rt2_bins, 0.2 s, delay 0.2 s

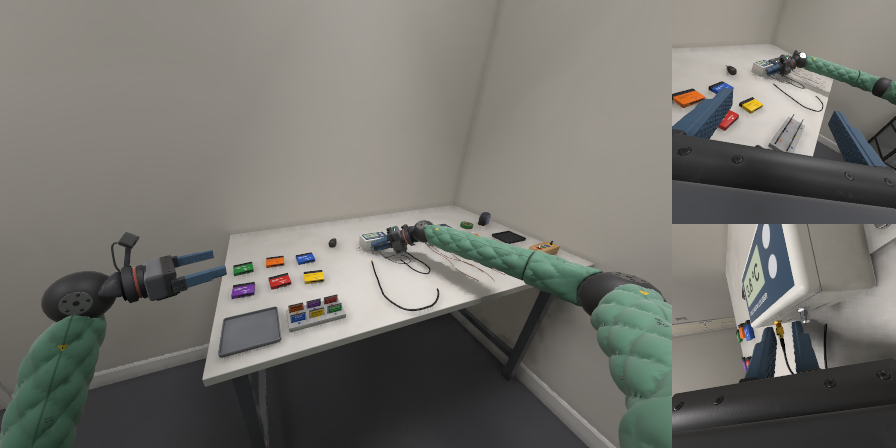R 941 -387 33, 44 77 -46, 3 -52 -85, 19. L 645 150 227, 44 -90 -9, -88 -44 14, 110. Camera 151 -25 524, 89 -21 -41, -23 -97 0

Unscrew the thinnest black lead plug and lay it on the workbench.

0 128 128 128 128 128 128 254 127 127 128 128 128 128 0
